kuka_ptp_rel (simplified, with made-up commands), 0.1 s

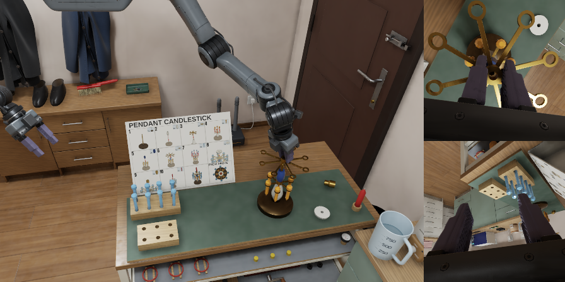R joints 12 55 -52 111 -37 -17 36, 349 -147 299, 21 57 -79, -94 34 0, 60. L joints 7 29 26 64 -22 -84 -69, 366 667 264, -18 29 -94, 85 53 0, 22. Torso joints 772. Base. Camera 1217 373 1016, -78 3 -63, 3 100 2

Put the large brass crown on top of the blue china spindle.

R: PTP_REL {A1 0.00, A2 0.05, A3 0.02, A4 0.01, A5 -0.01, A6 0.02, A7 0.01}
L: PTP_REL {A1 0.14, A2 0.15, A3 -0.59, A4 -1.02, A5 0.30, A6 0.90, A7 0.13}
L: GRIP(12.0)
